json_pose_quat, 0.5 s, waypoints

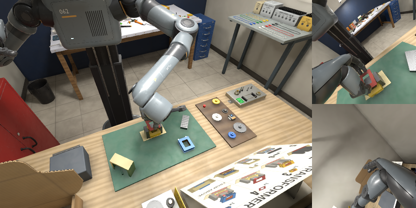R 492 -186 413, 64 75 -13, 73 -66 -19, 96, tips 17 -13 122, 29 106 123, 6 107 125, -18 107 121. L 498 226 86, 0 -1 -100, 98 22 0, 39, tips 17 -20 123, 26 -75 124, 6 -77 124, -13 -42 57. Base. Camera 934 179 637, -70 10 -71, 18 98 -3
{"right": {"position": [0.492, -0.186, 0.413], "rotation": [0.334, -0.709, -0.246, -0.570], "gripper": 0.096, "thumb": [0.017, -0.013, 0.122], "index": [0.029, 0.106, 0.123], "middle": [0.006, 0.107, 0.125], "ring": [-0.018, 0.107, 0.121]}, "left": {"position": [0.498, 0.226, 0.086], "rotation": [0.001, 0.625, 0.781, -0.004], "gripper": 0.039, "thumb": [0.017, -0.020, 0.123], "index": [0.026, -0.075, 0.124], "middle": [0.006, -0.077, 0.124], "ring": [-0.013, -0.042, 0.057]}, "base": [0.000, 0.000, 0.000]}

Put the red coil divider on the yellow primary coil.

{"right": {"position": [0.492, -0.185, 0.412]}, "left": {"position": [0.502, 0.225, 0.080], "gripper": 0.025, "thumb": [0.018, -0.027, 0.122], "index": [0.026, -0.072, 0.124], "middle": [0.006, -0.072, 0.123]}}
